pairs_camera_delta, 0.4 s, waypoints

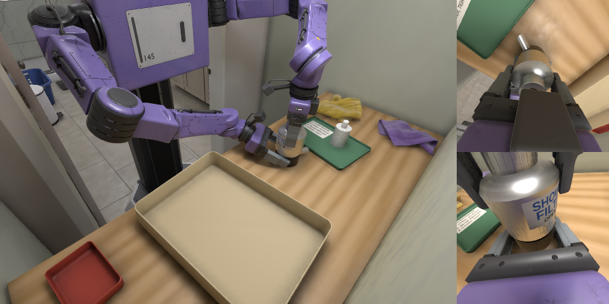R 178 5 744, 88 46 4, -30 63 -72, 77. L 183 -53 692, -2 75 66, -29 62 -72, 79. Camera 511, 2 -75 -66

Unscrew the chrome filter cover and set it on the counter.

R: position x=+0 y=-2 z=-1 rotation rx=-0.3 ry=-0.1 rz=+0.3 grip=-9 | L: position x=-1 y=-1 z=+0 rotation rx=+0.9 ry=-36.5 rz=-31.7 grip=-10
